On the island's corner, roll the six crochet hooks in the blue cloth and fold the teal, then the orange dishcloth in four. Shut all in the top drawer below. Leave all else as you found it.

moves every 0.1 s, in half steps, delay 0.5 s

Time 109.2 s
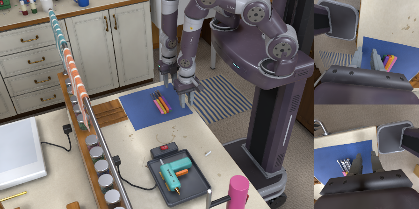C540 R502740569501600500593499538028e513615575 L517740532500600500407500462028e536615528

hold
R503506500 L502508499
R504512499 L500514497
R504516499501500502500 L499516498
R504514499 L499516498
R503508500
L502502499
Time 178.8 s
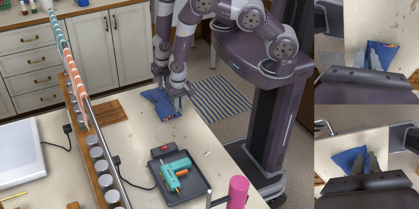C540 R494742567500600500593500537020e511618576 L509742529501600500407501462017e531619525

R493504501500498500500 L503504500501500502500
R491506502 L502506499
R493506501 L503506497
hold
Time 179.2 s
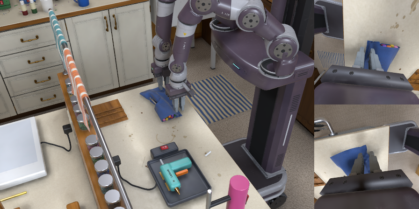C540 R494742567500600500593500537020e511618576 L509742528501600500407500462017e531619525

hold
R503498500
hold
hold
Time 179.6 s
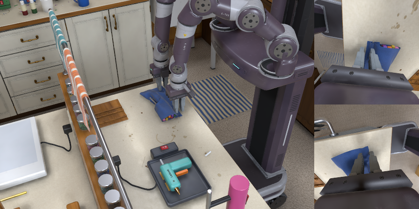C540 R492744567500600500592500538020e509620576 L509744528500600500407500462017e531620525

L500500500
R503500500 L502502499
R503502500 L503502500
R502502499 L503502500
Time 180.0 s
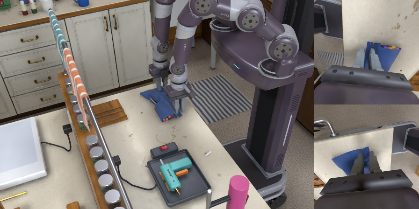C540 R492744567500600500592500538020e509620576 L509744528500600500407500462017e530620524

R502502499
R503502500 L502502499
R501502502 L503502500
R500502500 L503502500
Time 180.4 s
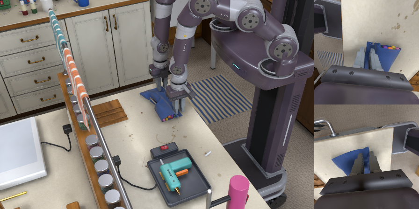C540 R492744567500600500592500538020e509620576 L509744528500600500407500462017e530621524

R502502499 L503502500
R502504499
hold
hold
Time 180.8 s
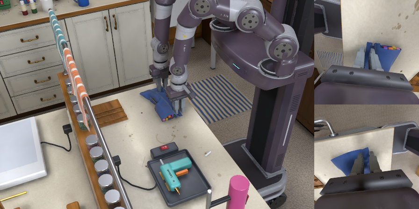C540 R492745567500600500592500538020e509621576 L509745528500600500407500462017e530621525

R502502499500500500496 L502502499500500500497
R500502500
R499502498500500500497 L502502499500500500497
hold
R499500498500500500496 L500502500500500500497
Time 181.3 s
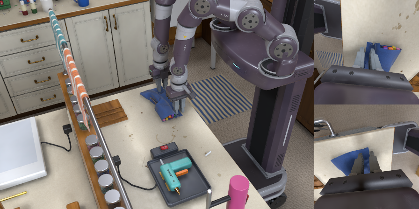C540 R492745567500600500592500538020e509621576 L509745528500600500407500462018e530621525

hold
R499502498500500500497 L499502498500500500497
R499502498
R499502498501500502504 L500502500500500500506
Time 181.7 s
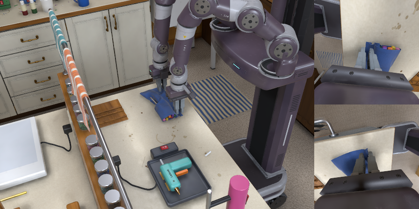C540 R492745567500600500592500538013e509621576 L509745528499600500407499462012e530622525

R496502498 L499502498
R496500498500500500497 L500502497500500500497
hold
R500502500 L500502500
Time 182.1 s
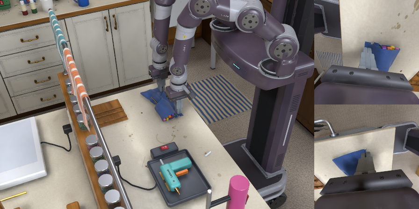C540 R492745567500600500592499538002e508621576 L508745528499600500407499463000e530622524

R502502499500500500504
hold
hold
R500502500500500500504
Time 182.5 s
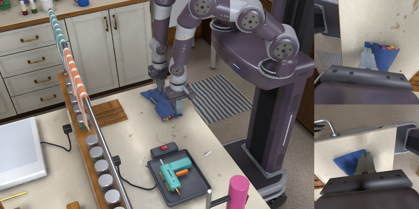C540 R491745567500600501592499538003e508621575 L508745528499600500407500463000e530622524

hold
R503502500
R503502500
hold
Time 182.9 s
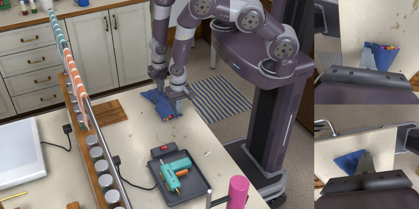C540 R491745567500600500592499538002e508621575 L508745528499600500407500463000e530622524

hold
hold
hold
R503494500 L500494500
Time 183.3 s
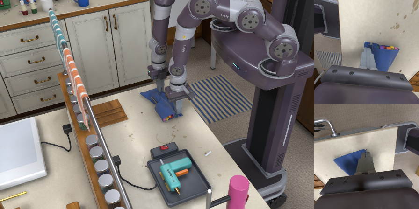C540 R491745567500600500592500538002e508621575 L508745528500600500407500463000e530622524

R502488499 L500488500
R502482499500502503500 L502484499
R502480499 L502482499
R502480499 L499480498499500498500
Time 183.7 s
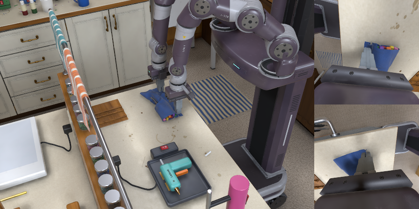C540 R491745567500600500592499538002e508621575 L508745528500600500407500463000e530622524

R499482498 L499480498
R497482500 L496480498
R496480498 L496480498
R493478495 L495480497
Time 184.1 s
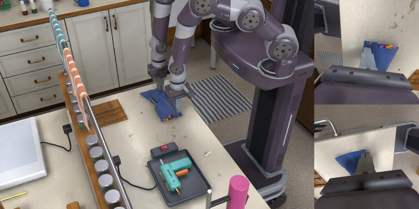C540 R491742566499600500593501537002e510619576 L508742528499600500407500463000e531619524

R491478495 L493480495
R488480494 L491480495
R488482494 L489480496
R492488496
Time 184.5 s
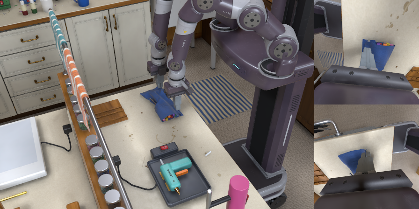C540 R490738566499600500593501537002e511616577 L507738527500600500407500463000e533616524

R499494498
L502498499
hold
hold
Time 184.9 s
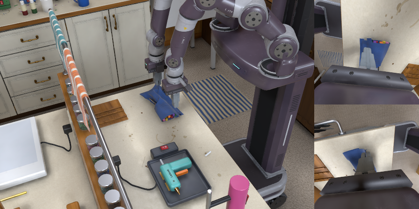C540 R487735565499600500593501537002e512614577 L505734527500600500407500462000e534614523

hold
hold
L507506502501500502510
L512512503
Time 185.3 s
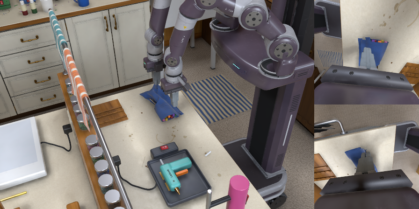C540 R487734565499600500593500537002e512613577 L504733526500600500407500463000e534614522

L512514503
L512512503500500500504
L512512503
L510512502500500500505
L507512502
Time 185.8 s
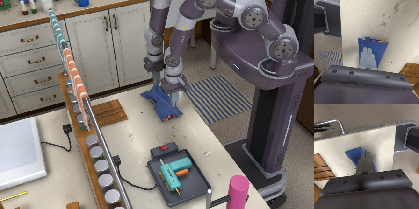C540 R487734565499600500593500537002e512613577 L505734527500600500407500463010e534614523

L506512501
L504512502
L503512500
L503510500
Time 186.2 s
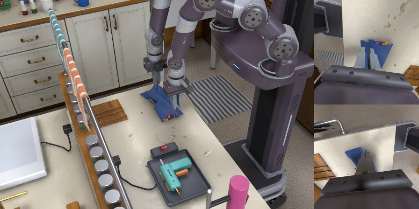C540 R487734565499600500593500537002e512613577 L507737527500600500407500463019e533616523

L503510500
L503512500
L504512499
hold
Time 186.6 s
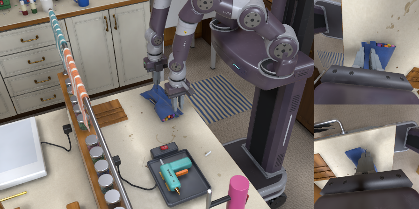C540 R487734565499600500593500537002e512613577 L508740527500600500407500463019e532618524

hold
hold
hold
L501500502
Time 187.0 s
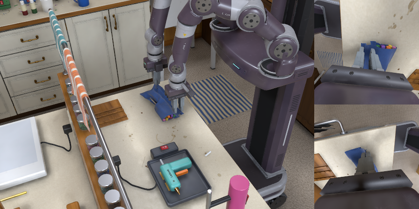C540 R487734565499600500593500537002e512613577 L508743527500600500407500463019e530620524

L501502502
L502502499
L502502499
L502502499
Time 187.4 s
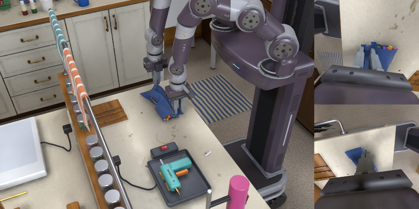C540 R487734565499600500593500537002e512613577 L508744527500600500407500463019e530621524

L503502500
hold
hold
L500502500
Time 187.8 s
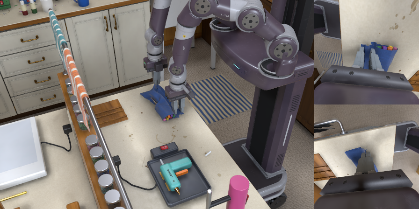C540 R487734565499600500593500537002e512613577 L508744527500600500407500463019e530621524

hold
hold
hold
L503500500500500500497
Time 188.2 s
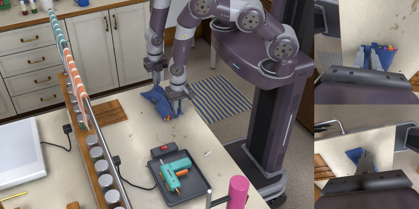C540 R487734565499600500593500537002e512613577 L508744527500600500407500463019e530621524

L502502499
L502502499500500500495
L502502499
L500502500500500500497
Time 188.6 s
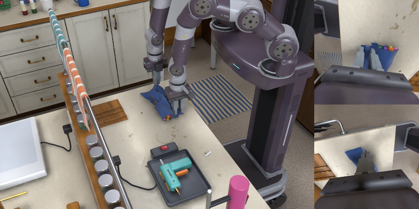C540 R487734565499600500593500537002e512613577 L508745527500600500407500463019e530622524

hold
L502502499502500499497
hold
L500502497
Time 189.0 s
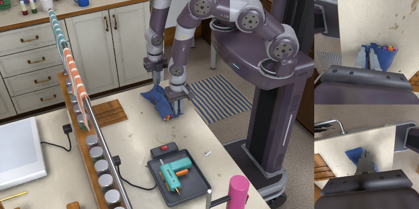C540 R487734565499600500593500537002e512613577 L508745527500600500407500463013e530622524

hold
L499504498500500500497
hold
L500502500
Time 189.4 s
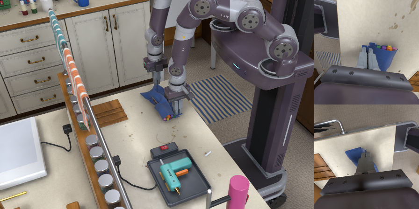C540 R487734565499600500593500537002e512613577 L507745527500600500407500463007e530622524

L499502498
hold
L502502499500500500504
hold
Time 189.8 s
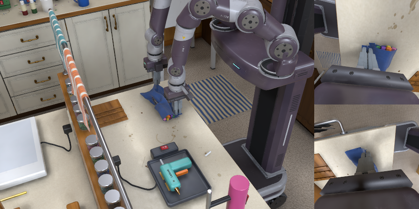C540 R487734565499600500593501537002e512613577 L507745527500600500407500463006e530622523

hold
L502502499
hold
hold
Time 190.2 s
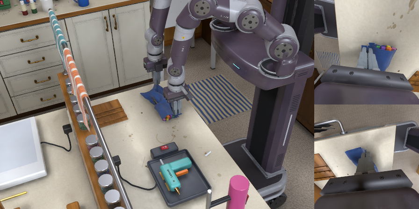C540 R487734565499600500593500537002e512613577 L506745527500600500407500463006e530622523

L502496499
R500498500 L502492499
R500498500499500498500 L500486497
R500496500 L499482498500498500500
L499482498
R499494498 L496482498
R497494497 L493478495
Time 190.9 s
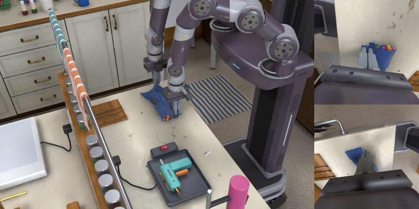C540 R487734565499600500593500537002e512613577 L506744527500600500407500463006e530621523

R493492495 L491474495
R488490494 L485472494
R484488493 L481472492
R482490491 L480476491
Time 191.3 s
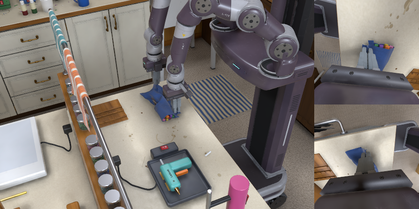C540 R486733565500600500593500537002e512613578 L506741526500600500407500462006e531619523

R481490489 L477480490
R480490491500500503500 L475484492498500501500
R478492489498500504500 L474486490498500504500
R476494489498500504500 L473488488497500505500
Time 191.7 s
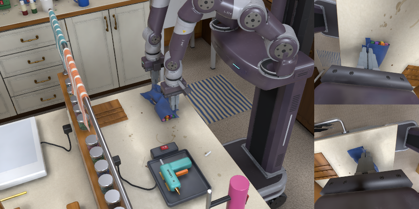C540 R484732564500600500593500537002e512612578 L503736525500600500407500462006e533615521

R473494488498500504500 L470490488497500505500
R472494487498500507500 L467492488498500504500
R472494487 L469494487499500506500
R482496491 L482498491
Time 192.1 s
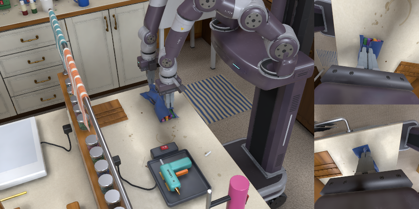C540 R479730561499600500593501537002e511613577 L497732523499600500407499462006e533615520

L495498497
hold
hold
hold
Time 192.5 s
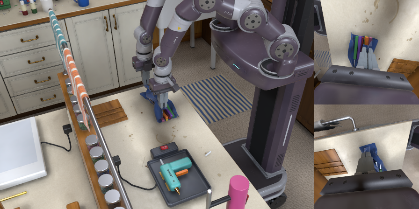C540 R473729559496600498593505537002e510614577 L490730521496600498407496462006e532616519

hold
R485502494500500503500 L487502493498500501500
R471506490 L472506487
R466510489498500504500 L465510485500500503500
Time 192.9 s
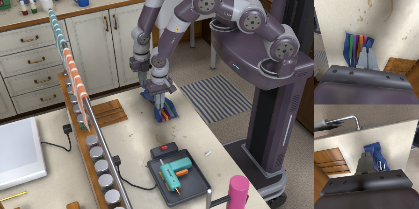C540 R471729558496600498593505537002e509614577 L488730520495600498408495462006e532616518

R464510488 L467510488498500504500
R468512489498500504500 L471510490
R473512491498500504500 L476510489498500504500
R475514492499500506500 L477514488498500504500
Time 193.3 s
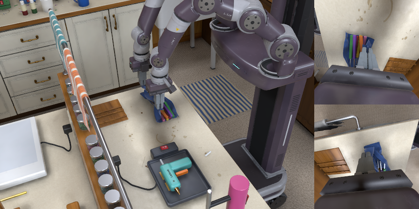C540 R469729557495600498593506537002e508616576 L486730519495600498408494462006e530618518

R477516490499500506500 L477516488498500504500
R478518492498500504500 L478516489498500504500
R479518493498500504500 L480518491498500504500
R481520495498500504500 L481520492498500504500
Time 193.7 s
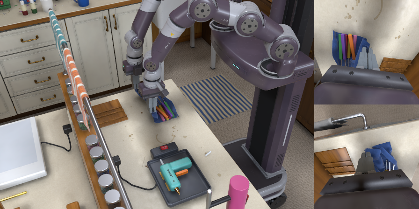C540 R462732555493600497592508537002e504621575 L479733516493600497408492462006e528623516

R482522494498500504500 L482522491
R485524494498500504500 L485522491499500506500
R485522494498500504500 L488522492
R493514498 L495514497
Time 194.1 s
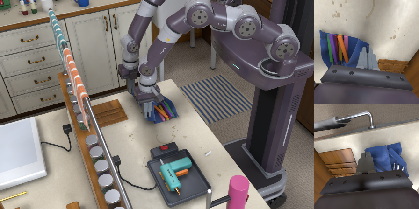C540 R456736553490599496592511537002e502626574 L474737514491599496408490462006e525628515

hold
R503498500 L503498500
hold
L502498499500500500510
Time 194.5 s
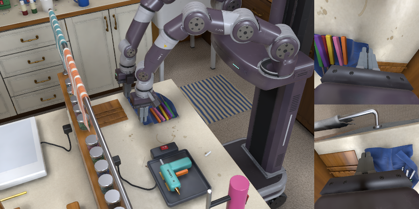C540 R452742552488599495592513537002e499632574 L470742512488599495408487463006e523633515

L502498499500500500505
L503496500500500500513
hold
L503492500500502500512
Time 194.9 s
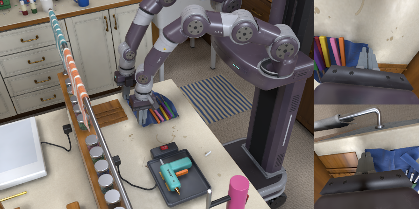C540 R451743552487599494592514537002e499633574 L469743512487599495408486463006e523634515

L504484502
L505474503500500497517
L508470507502500496500
L513472510503500495500
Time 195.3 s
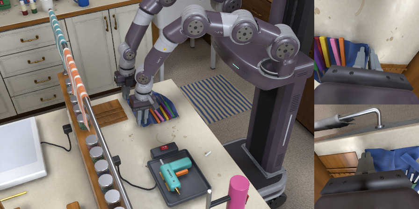C540 R451743551487599494592514537002e499633573 L469743512487599495408486463016e523634515

L520482515503500495500
L522492521502500493500
L530498527502500493500
L533500532502500493500
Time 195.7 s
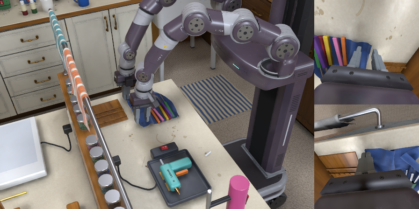C540 R451743551487599494592514537002e499633573 L470739512489599495408487463033e524630515

L533500535502500493500
L532500533502500493500
L526498526503500495500
L521500519503500495500
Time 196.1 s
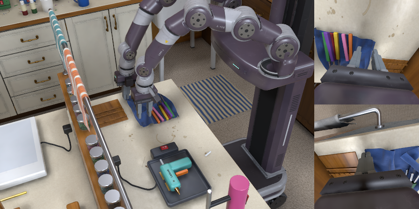C540 R451743551487599494592514537002e499633573 L474736516493600497407492463033e525628517

L514504512
L508508504
L504512502
L503514500
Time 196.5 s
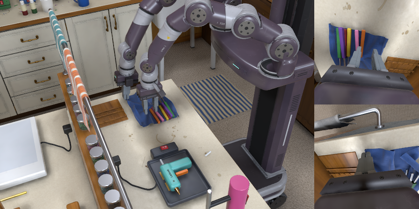C540 R451743552487599494592514537002e499633573 L480737522497600498407497463033e526626520

L503508500
hold
hold
hold
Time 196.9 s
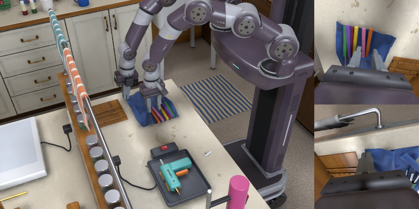C540 R451743551487599494592514537002e499633573 L483738525500600500407499463033e526627521

L502502499
L503508500
L503510500502500499500
L503510500
L503510500
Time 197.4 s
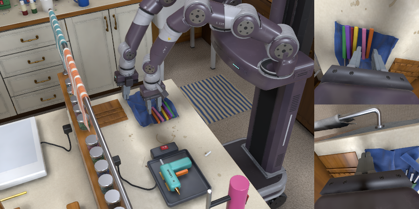C540 R451743552487599494592514537002e499633573 L483740526499600500407499463033e526628521

L503510500500498500500
L503508500
L503504500
hold
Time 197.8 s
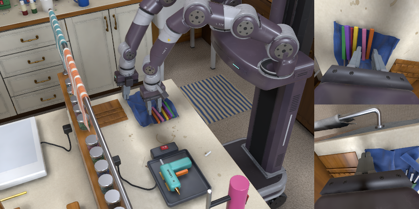C540 R451743552487599494592514537002e499633573 L483742526500600500407500463033e525630521

hold
L502500499500500500497
hold
L500498500498500501497
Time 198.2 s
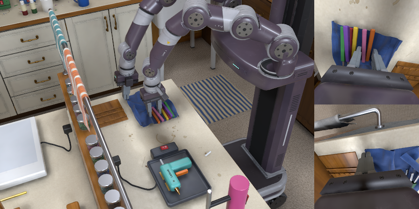C540 R451743552487599494592514537002e499633573 L483744526500600500407501462033e524631521

hold
L503498500500502500497
hold
L502500499500500500497
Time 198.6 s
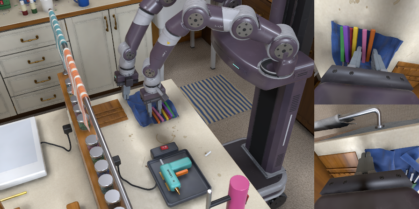C540 R451743552487599494592514537002e499633573 L483744526501600500407501462030e524631521

hold
L503498500500500500497
hold
L502498499500500500497
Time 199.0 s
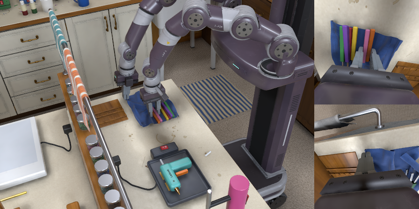C540 R451743552487599494592514537002e499633573 L483744526500600500407500463024e524631522

L502498499500500500497
hold
L503498500500500500497
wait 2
L503498495
L507498489
